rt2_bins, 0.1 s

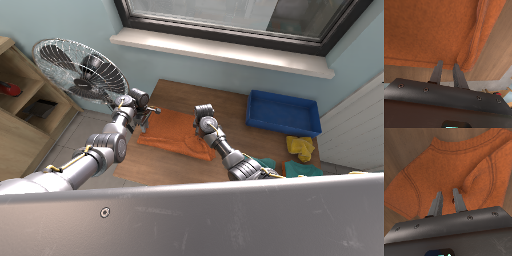R 499 -77 32, 3 -1 -100, -96 29 -3, 25. L 548 237 30, -26 8 -96, -92 28 27, 25. Base. Camera 116 -3 800, 48 -3 -88, -6 -100 0

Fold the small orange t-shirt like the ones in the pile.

0 133 126 131 128 128 127 196 133 126 131 127 122 128 196 128 128 128
